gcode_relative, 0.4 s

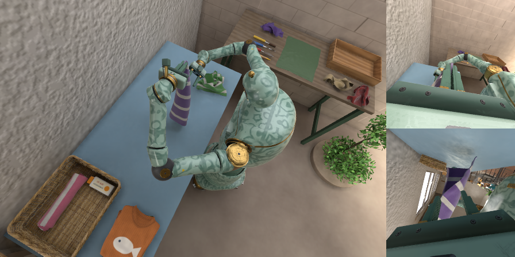R 478 -178 192, -1 98 -19, -85 -11 -52, 48. L 452 32 543, -1 -98 -17, -100 0 1, 3. Base. Camera 230 575 1148, 9 -43 -90, -90 -43 12

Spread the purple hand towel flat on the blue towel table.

T1 G91 G1 X13.7 Y56.6 Z-33.3 A2.1 B5.9 C-1.0 S48.4
T2 G91 G1 X0.0 Y0.0 Z0.0 A0.0 B0.0 C0.0 S0.0
